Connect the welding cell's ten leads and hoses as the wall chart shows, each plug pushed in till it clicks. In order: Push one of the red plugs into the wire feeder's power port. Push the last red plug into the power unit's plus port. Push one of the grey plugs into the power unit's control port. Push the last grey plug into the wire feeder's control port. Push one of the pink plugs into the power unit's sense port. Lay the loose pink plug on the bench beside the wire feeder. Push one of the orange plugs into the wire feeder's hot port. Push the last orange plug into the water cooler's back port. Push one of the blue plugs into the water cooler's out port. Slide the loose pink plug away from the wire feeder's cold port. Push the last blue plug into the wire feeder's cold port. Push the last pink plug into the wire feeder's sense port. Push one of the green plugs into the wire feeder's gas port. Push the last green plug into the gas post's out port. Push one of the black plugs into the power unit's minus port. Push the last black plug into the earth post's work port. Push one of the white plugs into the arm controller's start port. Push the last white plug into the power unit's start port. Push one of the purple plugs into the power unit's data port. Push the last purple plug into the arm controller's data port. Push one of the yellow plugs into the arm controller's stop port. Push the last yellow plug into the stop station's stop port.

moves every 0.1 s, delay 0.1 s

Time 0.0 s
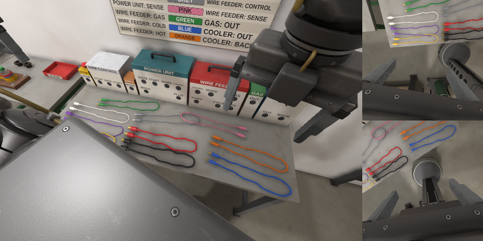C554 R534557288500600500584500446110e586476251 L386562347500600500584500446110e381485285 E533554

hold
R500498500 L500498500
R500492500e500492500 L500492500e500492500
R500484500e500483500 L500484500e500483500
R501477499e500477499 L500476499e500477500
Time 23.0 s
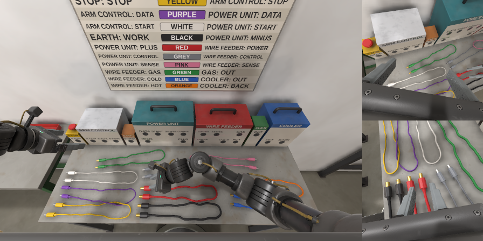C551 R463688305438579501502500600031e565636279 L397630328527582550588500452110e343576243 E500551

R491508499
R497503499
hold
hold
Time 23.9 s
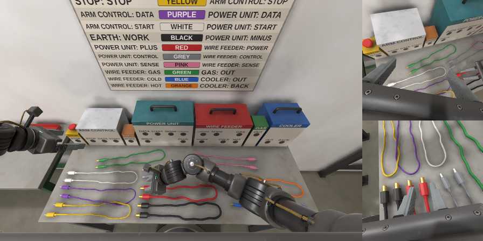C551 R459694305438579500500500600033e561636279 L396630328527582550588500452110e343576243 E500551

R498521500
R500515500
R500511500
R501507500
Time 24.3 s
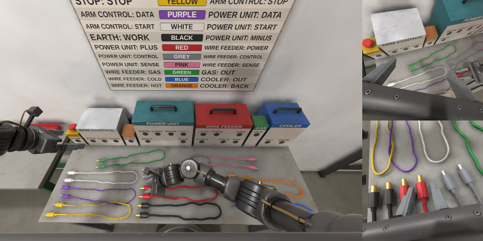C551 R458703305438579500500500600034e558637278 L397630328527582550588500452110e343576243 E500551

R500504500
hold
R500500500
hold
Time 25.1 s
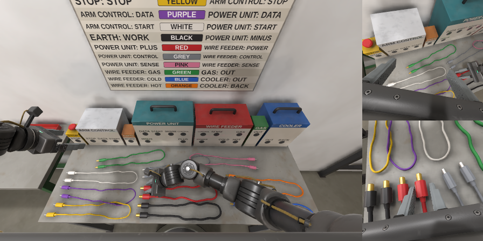C551 R458704305438579500500500600023e557637278 L397630328527582550588500452110e343576243 E500551

hold
R500500500
R500496500
R501490501
R505483503500502500500
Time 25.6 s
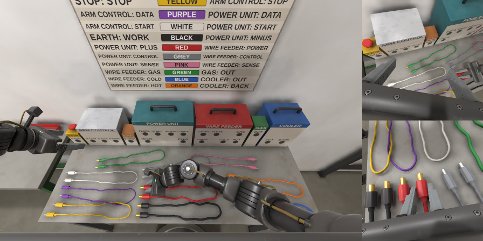C551 R458702305438579500500500600023e558637278 L397630328527582550588500452110e343576243 E500551

R511478506500507500500
R518476509500512500500
R525477513500516500500
R530481516500519500500
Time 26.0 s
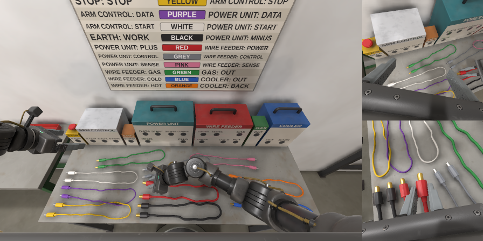C551 R464694308439579508512500599023e564638276 L397630328528582550588500452110e343576243 E500551

R531485517500520500500
R531489517500520500500
R531491518500520500500
R531493518500520500500e521502488
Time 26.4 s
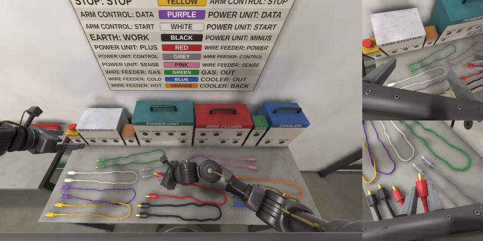C551 R478688316444579526543500590022e576640269 L397630328528582550588500452110e343576243 E500551

R531494517500520500500
R532496518500520500500
R531497518500520500500
R531498517501520500500
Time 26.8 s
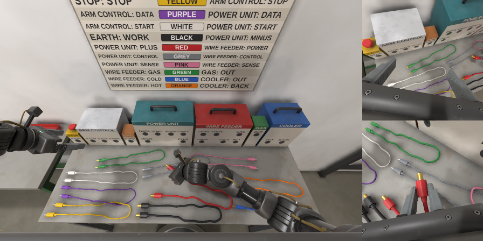C551 R489686323452579539564501577022e582641265 L397630328528582550588500452110e343576243 E500551

R531499517501521500500
R532500518500521499500
R531500519500520499500
R531501519500520500500
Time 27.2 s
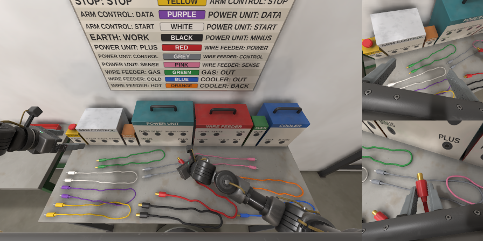C551 R504686331468579552585500552022e587641261 L397630328527582550588500452110e343576243 E500551

R531503520501520500500
R531504520501520500500e506496509
R532505522500520499500e503496511
R531507523500520499500e499497511
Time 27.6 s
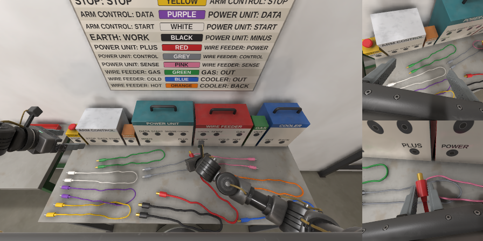C551 R515687338482579559596501529022e589640262 L397630328527582550588500452110e343576243 E500551

R530510524500520500500e495498511
R525511523500517500500
R519511521500512500500
R511509518500507500500
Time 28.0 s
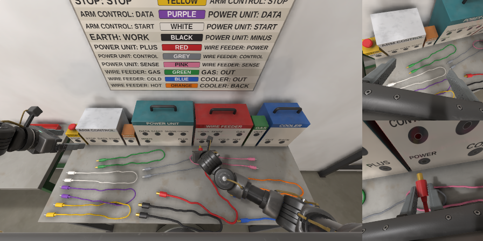C551 R527692349498579561600500502022e587639267 L397630328527582550588500452110e343576243 E500551

R506508514
R503506508
R501503503
hold
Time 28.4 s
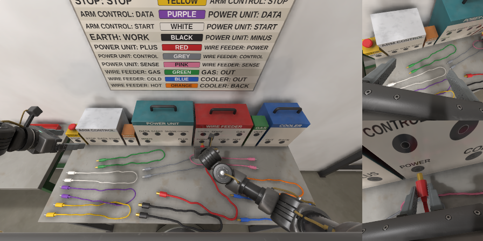C551 R529695353500579561600500500022e585639267 L397630328527582550588500452110e343576243 E500551

hold
R499500503500500499500
R498501507
R498501508
R500501507
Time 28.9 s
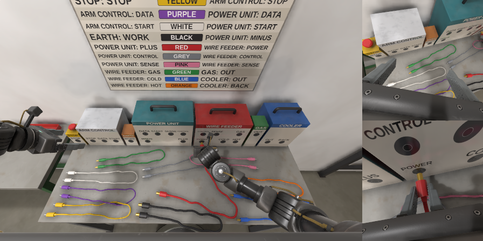C551 R528695355501579561600500500022e583639269 L396630328527582550588500452110e343576243 E500551

R501500507
R500499507
R500500507
hold
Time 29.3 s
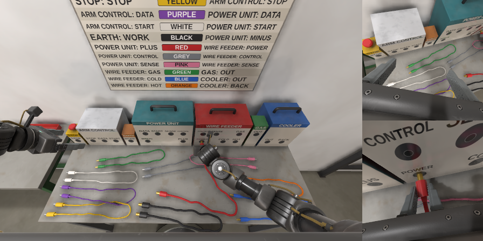C551 R528695358501579561600499499022e582639270 L396630329527582550588500452110e343576244 E500551

hold
hold
R500501510
R500501517
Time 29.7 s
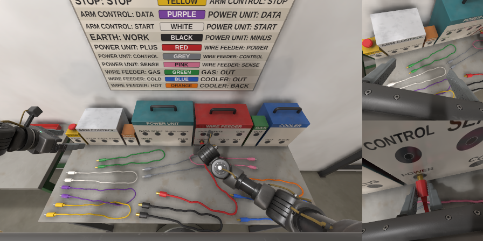C551 R528695358501579562600500499022e582639270 L397630329527582550588500452110e343576244 E500551

R500501517
R500501514
hold
hold
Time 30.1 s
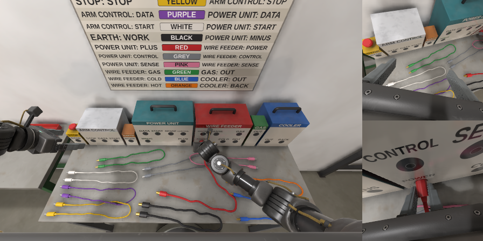C551 R528695362501579561600499500022e580639273 L397630329527582550588500452110e343576245 E500551

hold
R500501503
R500501496
R500501495
hold
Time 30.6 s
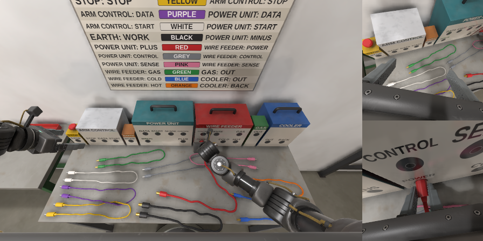C551 R529695360501579562600500499022e581639270 L397630328527582550588500452110e343575243 E500551

hold
R499500501499500500500
R499500505
R499501506
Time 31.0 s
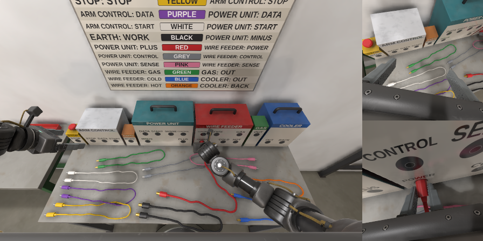C551 R529695361501579562600500499022e580639271 L396630329527582550588500452110e343576244 E500551

hold
R500501505
hold
hold
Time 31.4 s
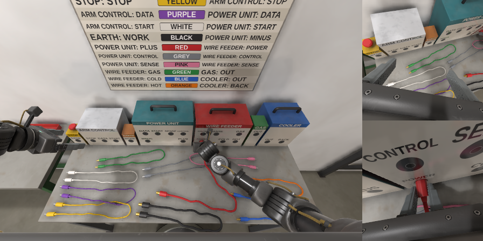C551 R528695361501579561600499499022e580639272 L396630329527582550588500452110e343576244 E500551

R500501502
R500501500500500500516
hold
hold
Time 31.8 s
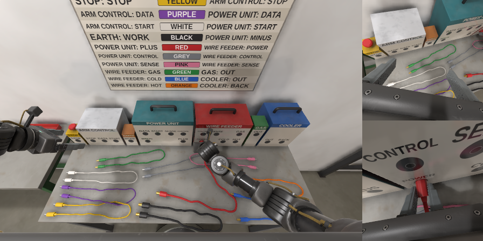C551 R528695361501579561600499499023e580639271 L397630329527582550588500452110e343576244 E500551

R500500499
R500498497
R500489492
R500480487500499500500
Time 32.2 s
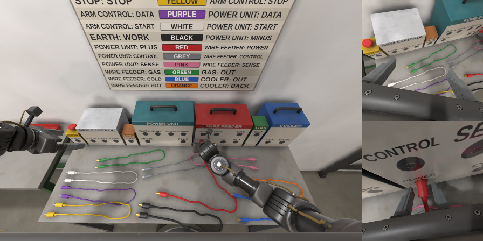C551 R528695360501579561600499499038e580639271 L397630328527582550588500452110e343576244 E500551

R496474480500496500500
R491474475499491500500e518499492
R485478471499486500500
R480485469498483500496
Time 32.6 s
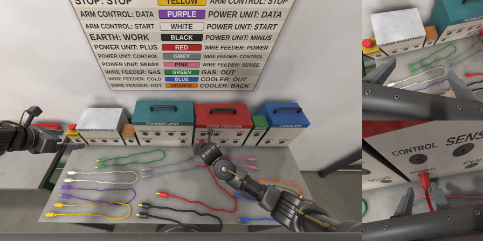C551 R526684351496580560600499508038e588639267 L397630328527582550588500452110e343576243 E500551

R477491469498481500500
R476494471498481500500
R476497472498481499500
R477499472498481499500
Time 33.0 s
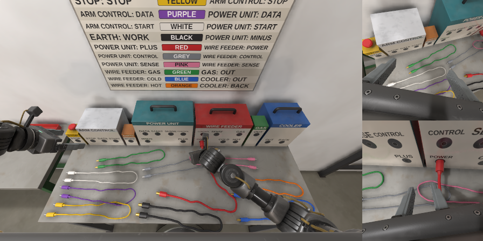C551 R518680340482581556595500531034e587641260 L396630328527582550588500452110e343576243 E500551

R477500472498480499500
R477501473498480500500e483506482
R477502474499481500500e484505487
R477503474499481499500e483504490
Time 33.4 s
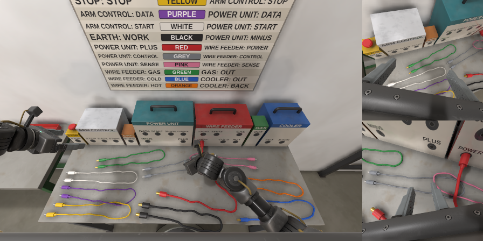C551 R507680327467583546581499559034e580645250 L397630328527582550588500452110e343576244 E500551

R477505473498481499500e481504494
R477505474498480499500e482502498
R477506474498480498500
R476507473498481498500
